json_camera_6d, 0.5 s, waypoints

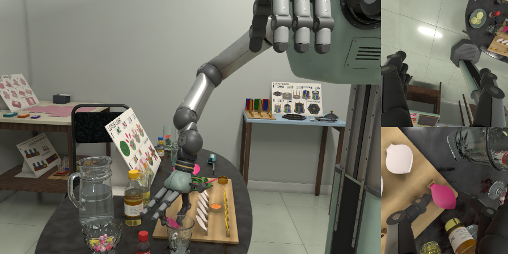R -55 273 969, -23 97 -8, -60 -21 -77, 48, tips 0 -34 145, 23 102 129, 0 32 147, -23 102 130. L 106 -109 412, -3 97 22, -13 -22 97, 126, tips 0 76 145, 23 -74 147, 0 -74 147, -23 -74 147. Base. Camera 530, 3 -97 -22
{"right": {"position": [-0.055, 0.273, 0.969], "rotation": [0.767, 0.131, -0.628, -0.599, -0.208, -0.774], "gripper": 0.048, "thumb": [0.000, -0.034, 0.145], "index": [0.023, 0.102, 0.129], "middle": [0.000, 0.032, 0.147], "ring": [-0.023, 0.102, 0.130]}, "left": {"position": [0.106, -0.109, 0.412], "rotation": [-0.991, -0.001, -0.135, -0.131, -0.225, 0.965], "gripper": 0.126, "thumb": [0.000, 0.076, 0.145], "index": [0.023, -0.074, 0.147], "middle": [0.000, -0.074, 0.147], "ring": [-0.023, -0.074, 0.147]}, "base": [0.000, 0.000, 0.000]}

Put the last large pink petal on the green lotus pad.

{"right": {"position": [-0.056, 0.274, 0.970], "rotation": [0.767, 0.132, -0.629, -0.599, -0.208, -0.774], "gripper": 0.038, "thumb": [0.000, -0.029, 0.145], "index": [0.023, 0.101, 0.130], "middle": [0.000, 0.027, 0.147], "ring": [-0.023, 0.103, 0.129]}, "left": {"position": [0.106, -0.109, 0.412], "rotation": [-0.991, -0.002, -0.135, -0.131, -0.224, 0.966], "gripper": 0.126, "thumb": [0.000, 0.076, 0.145], "index": [0.023, -0.074, 0.147], "middle": [0.000, -0.074, 0.147], "ring": [-0.023, -0.074, 0.147]}, "base": [0.000, 0.000, 0.000]}
